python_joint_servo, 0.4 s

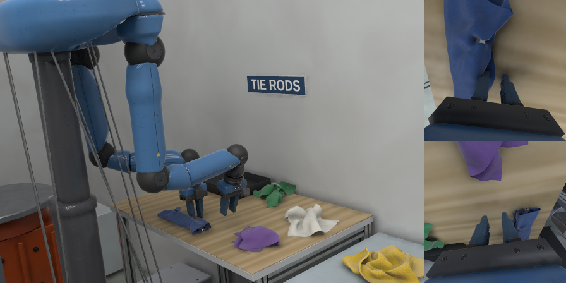R joints 1 -9 105 20 -95 -88, 379 -145 929, 1 34 -94, -100 1 0, 30. L joints -36 -3 91 0 -88 -54, 348 17 874, 0 -1 -100, 100 -2 0, 27. Torso joints 845. Base. Camera -632 -1452 1544, 58 78 -22, 79 -61 -9
right.servo_j([0.018, -0.164, 1.830, 0.349, -1.658, -1.543])
right.gripper.move(0.030)
left.servo_j([-0.636, -0.056, 1.593, 0.003, -1.531, -0.951])
left.gripper.move(0.027)
torso.move(0.845)
base.move(0.000, 0.000, 0.000)

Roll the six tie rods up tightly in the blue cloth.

right.servo_j([0.018, -0.163, 1.830, 0.349, -1.658, -1.543])
left.servo_j([-0.641, -0.067, 1.596, 0.005, -1.525, -0.946])
left.gripper.move(0.014)
